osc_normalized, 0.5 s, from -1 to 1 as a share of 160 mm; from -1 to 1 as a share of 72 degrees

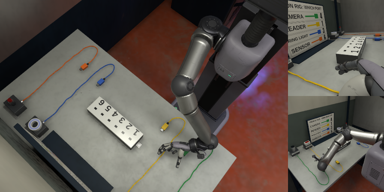R 537 48 65, 83 4 -56, 7 -100 3, 81, tips 13 -11 103, 20 89 104, 6 90 105, -8 34 56. Base. Camera 812 52 1281, -33 -22 -92, -66 75 6

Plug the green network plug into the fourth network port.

[-0.462, 0.177, -0.032, 0.024, 0.292, -0.098, -1.00, 0.000, 0.000, 0.000, 0.000, 0.000, 0.000, 0.000, 0.000, 0.000, 0.000, 0.000, 0.000, 0.000, 0.000, 0.000]
